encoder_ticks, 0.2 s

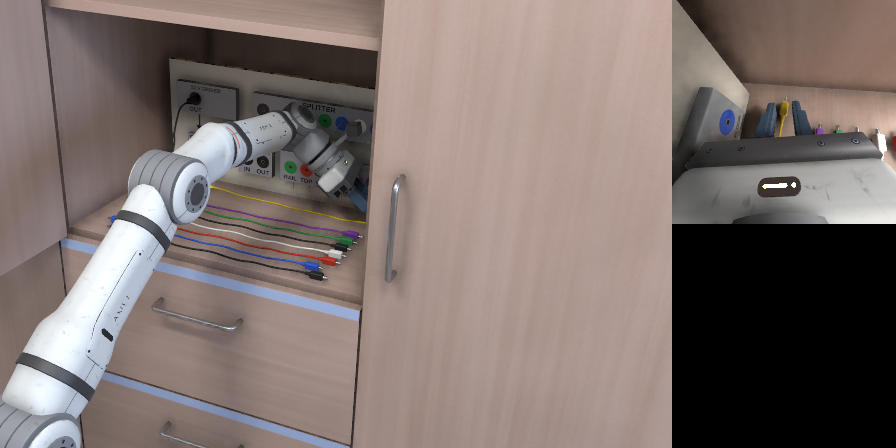R joints 5 48 50 -48 75 86, 776 -227 39, 12 -73 -67, -99 -16 0, 23. Torso joints 316. Base. Camera -530 -619 655, 85 31 -43, 36 -93 5
2107,2589,2614,1498,2896,3022,23,316,0,0,2048

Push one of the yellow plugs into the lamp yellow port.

2115,2602,2618,1494,2885,3034,23,316,0,0,2048
